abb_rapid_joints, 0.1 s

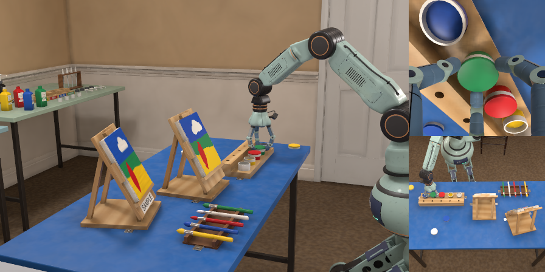R joints 35 34 86 7 52 -144, 440 -323 56, 0 -1 -100, -26 97 -1, 48, tips 0 -31 146, 28 17 146, -29 16 146. Torso joints 177. Base. Camera 427 1634 608, 12 -96 -25, -99 -12 -1
MoveAbsJ [35.1,33.7,85.6,7.5,51.9,-144.0], vmax, fine, tool0;
g_MoveTo 48.2;
Set_thumb [0.0,-30.5,146.3];
Set_index [27.8,17.1,146.3];
Set_middle [-28.9,16.3,146.2];
Set_torso [176.7];
Set_base [0.0,0.0,0.0];

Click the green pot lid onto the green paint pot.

g_MoveTo 53.9;
Set_thumb [0.0,-34.5,146.3];
Set_index [31.8,18.6,146.3];
Set_middle [-31.9,18.9,146.2];
Set_base [0.1,0.0,0.0];
